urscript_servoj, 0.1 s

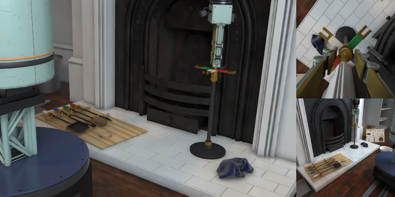R joints 21 68 86 -1 26 36, 836 -305 492, 0 0 -100, 83 56 -1, 48. Torso joints 9. Base. Camera -619 -953 794, 79 54 -30, 58 -82 3
servoj([0.3604, 1.1923, 1.5057, -0.0105, 0.4463, 0.6313])
rq_move(185)
set_torso([0.009])
set_base([0.000, 0.000, 0.0000])

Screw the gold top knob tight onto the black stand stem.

servoj([0.3604, 1.1920, 1.5058, -0.0099, 0.4462, 0.6340])
set_base([0.000, 0.000, 0.0002])
